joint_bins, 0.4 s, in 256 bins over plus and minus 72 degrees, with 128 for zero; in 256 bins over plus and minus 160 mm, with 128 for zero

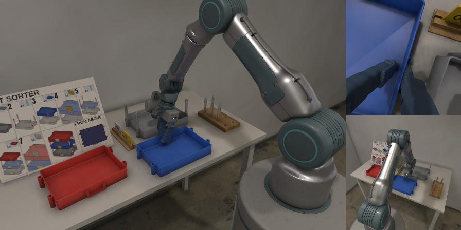R joints -21 47 100 21 35 76, 542 248 804, -7 19 -98, 96 30 -1, 17. Torso joints 164. Camera -382 499 1465, 83 -27 -49, -31 -95 0

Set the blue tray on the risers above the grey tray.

128 128 128 128 128 128 2 128
